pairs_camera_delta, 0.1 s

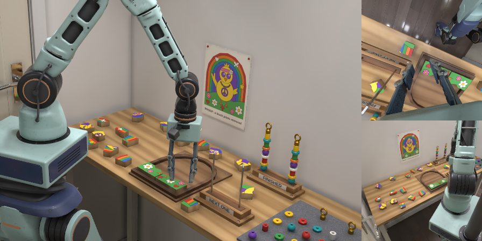R 3 160 1558, -5 91 40, -99 -10 10, 46. Base. Camera 848, 4 -92 -39

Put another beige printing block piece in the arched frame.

position x=+17 y=+14 z=-23 rotation rx=-1.3 ry=+18.9 rz=+7.9 | base forward=+0 left=+0 turn_left=+0.0
